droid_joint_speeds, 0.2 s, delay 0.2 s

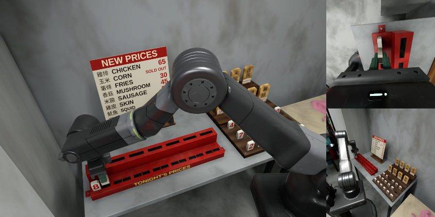R joints -88 61 54 0 65 -23, 143 656 52, 0 -1 -100, 93 36 0, 11. Torso joints 490. Base. Camera -294 399 685, 79 5 -61, 3 -100 -5

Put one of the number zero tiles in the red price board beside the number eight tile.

[0.00, 0.01, -0.01, 0.00, 0.00, 0.00, 1.00, 0.000, 0.000, 0.000, 0.00]
